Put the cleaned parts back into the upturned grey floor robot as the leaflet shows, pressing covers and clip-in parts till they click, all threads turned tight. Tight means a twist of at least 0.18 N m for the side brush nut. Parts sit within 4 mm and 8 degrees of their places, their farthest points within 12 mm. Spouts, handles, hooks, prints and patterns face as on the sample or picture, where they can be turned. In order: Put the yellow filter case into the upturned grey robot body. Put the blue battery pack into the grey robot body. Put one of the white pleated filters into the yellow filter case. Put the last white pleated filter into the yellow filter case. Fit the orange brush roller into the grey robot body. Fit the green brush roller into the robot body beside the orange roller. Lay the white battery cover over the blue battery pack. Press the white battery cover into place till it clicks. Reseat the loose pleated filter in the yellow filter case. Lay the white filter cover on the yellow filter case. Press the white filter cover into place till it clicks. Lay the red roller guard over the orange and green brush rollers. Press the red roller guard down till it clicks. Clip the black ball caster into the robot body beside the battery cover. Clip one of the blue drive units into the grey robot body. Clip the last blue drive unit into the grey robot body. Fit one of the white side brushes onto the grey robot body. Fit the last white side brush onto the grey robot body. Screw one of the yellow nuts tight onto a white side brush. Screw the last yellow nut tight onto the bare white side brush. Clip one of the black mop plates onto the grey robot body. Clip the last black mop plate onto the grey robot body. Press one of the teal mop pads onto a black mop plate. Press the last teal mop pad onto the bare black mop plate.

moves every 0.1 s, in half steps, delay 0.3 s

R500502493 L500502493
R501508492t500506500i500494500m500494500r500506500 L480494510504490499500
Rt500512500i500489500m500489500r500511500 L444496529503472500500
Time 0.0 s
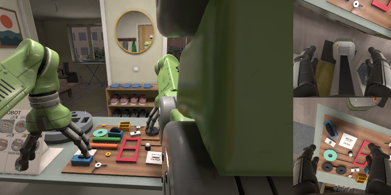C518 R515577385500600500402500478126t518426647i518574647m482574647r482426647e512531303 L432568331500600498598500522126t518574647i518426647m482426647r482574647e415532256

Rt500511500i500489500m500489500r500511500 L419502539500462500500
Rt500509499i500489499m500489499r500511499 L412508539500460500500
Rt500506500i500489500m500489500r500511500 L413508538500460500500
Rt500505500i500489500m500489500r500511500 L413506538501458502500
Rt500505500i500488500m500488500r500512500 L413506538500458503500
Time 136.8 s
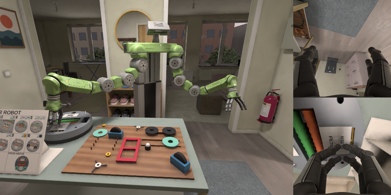C518 R361599442484599499507500400005t518489647i518511646m482511646r482490646e426557489 L683618515507590457599500517126t518574647i518426647m482426647r482574647e614593568

hold
hold
R494506499503500500500
R494504505508502501500
R495504506513504500500
R495504506513504500500
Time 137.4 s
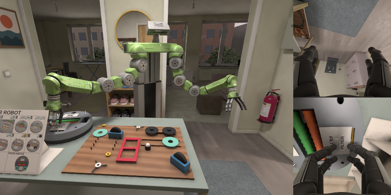C518 R361599442484599499507500400025t518479647i518521647m482520646r482479647e426557489 L683618515507590457599500517126t518574647i518426647m482426647r482574647e614593568

R494504502510502500500
hold
hold
R494506495
R494514495
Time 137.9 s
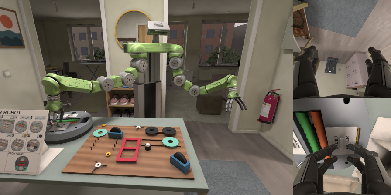C518 R361599445484598508505508400026t518479647i518521647m482521646r482479647e426554488 L683618515507590457599500517126t518574647i518426647m482426647r482574647e614593568

R494522492
R494524492502502499500
R494522495
R494516495
hold
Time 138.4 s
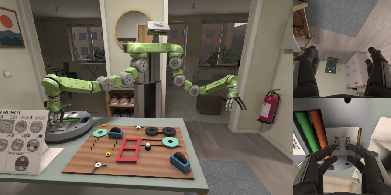C518 R361601445484598508505509401026t518479647i518521647m482521646r482479647e426555488 L683618515507590457599500517126t518574647i518426647m482426647r482574647e614593568

hold
hold
Rt500506500i500495500m500495500r500505500
Rt500510500i500490500m500490500r500510500
Rt500504499i500494499m500495499r500505499
Rt500507497i500489496m500490496r500511496
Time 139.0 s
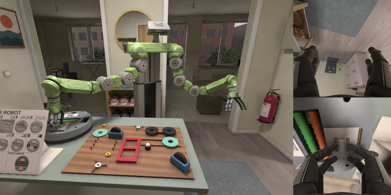C518 R361602445484598508504509400025t518480647i518521646m482521646r482479647e426555488 L683618515507590457599500517126t518574647i518426647m482426647r482574647e614593568

Rt500510496i500486495m500487495r500514495
Rr500512496
R495502494
R495490494i500489496
R494482489497498500500t500506498i500491496m500496499r500503499
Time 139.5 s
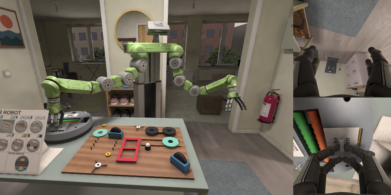C518 R360603445484598509504509401007t518488645i518512645m482507643r482494643e426555488 L683618515507590457599500517126t518574647i518426647m482426647r482574647e614593568

R496486485493498500500t500503499i500495498m500500501r500499500
R498498484490496500500i500496499m500502501r500498501
R497504482487496500500t500503499
R496506485490498500500
R496506488t500504499i500494498m500499500r500501500
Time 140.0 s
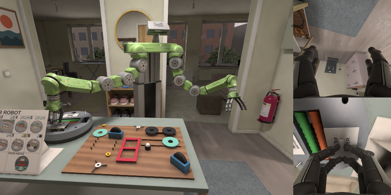C518 R361599444484599505505506400008t518488646i518511646m482507644r482493644e426555488 L683617515507590457599500517126t518574647i518426647m482426647r482574647e614593568

hold
hold
hold
R494508495500500497500
R492512496
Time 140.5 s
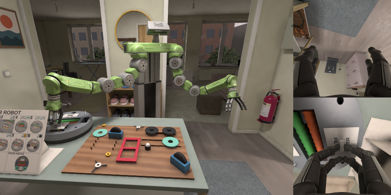C518 R361599442484599499507500400008t518488646i518512646m482508645r482492645e426557489 L683617515507590457599500517126t518574647i518426647m482426647r482574647e614593568

R492516496500500497500
R492518493
R494518492
R495520494
hold
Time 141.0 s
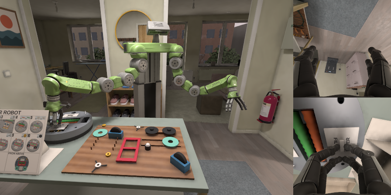C518 R361601442486599499507500400008t518488646i518512646m482508645r482492645e426557489 L683617515507590457599500517126t518574647i518426647m482426647r482574647e614593568

hold
hold
R495514494
R495522494
R495530494502500499500m500499499r500501499
R495538494t500505498i500492497m500497499r500503499
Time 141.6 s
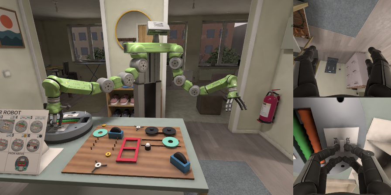C518 R361603442486599499507500400008t518488646i518512646m482508645r482492645e426558489 L683618515507590457599500517126t518574647i518426647m482426647r482574647e614593568

R495544494t500506498i500491497m500496498r500504498
R495550494t500507498i500490497m500495498r500505498
R495552494i500488496m500494497r500506497
R495548494t500508497i500487495m500493497r500507497
R495536494
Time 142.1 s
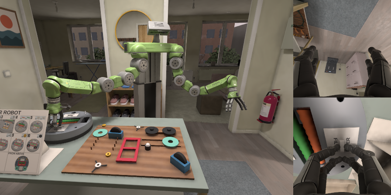C518 R361604442486599498507499400008t518488645i518512645m482507644r482493644e425557489 L684618516507590457599500517126t518574647i518426647m482426647r482574647e613593568

R495522494
R495508494i500487496
R495496494
R495494494
Ri500490496m500496498r500504498
